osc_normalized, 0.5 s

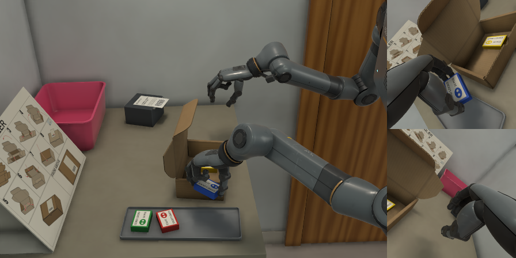R 568 -178 944, 35 4 -94, 93 12 35, 39, tips 16 19 124, 26 75 125, 6 74 125, -13 40 66. L 552 189 876, 11 1 -99, -90 41 -10, 61, tips 17 -7 124, 27 -84 125, 6 -84 125, -13 -42 57. Base. Camera 394 1103 1577, 18 -85 -50, -98 -19 -3

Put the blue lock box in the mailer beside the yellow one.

[0.000, 0.000, 0.000, 0.000, 0.000, 0.000, 0.19, 0.000, 0.000, 0.000, 0.000, 0.000, 0.000, 0.000, 0.000, 0.000, 0.000, 0.000, 0.000, 0.076, -0.533, -0.003, -0.047, 0.119, 0.526, 0.05, 0.000, 0.000, 0.000, 0.000, 0.000, 0.000, 0.000, 0.000, 0.000, 0.000, 0.000, 0.000, 0.000, 0.000, 0.000]
